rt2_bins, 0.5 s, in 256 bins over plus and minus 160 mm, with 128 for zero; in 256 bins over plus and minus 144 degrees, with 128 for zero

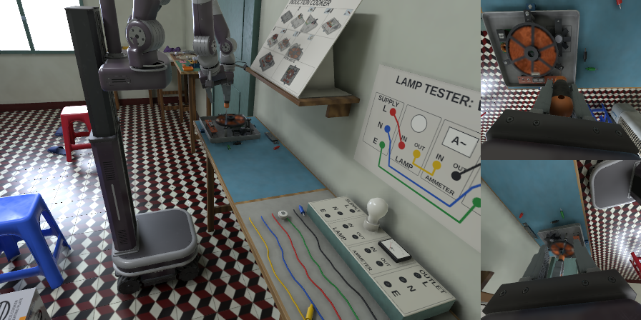R 310 -227 269, 30 33 -90, -95 18 -25, 48. L 399 -37 209, 0 0 -100, -20 -98 0, 33. Base. Camera 40 -1300 603, 29 82 -49, 95 -31 5

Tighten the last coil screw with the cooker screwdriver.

0 128 128 128 128 128 128 124 129 129 135 128 128 144 193 128 128 128
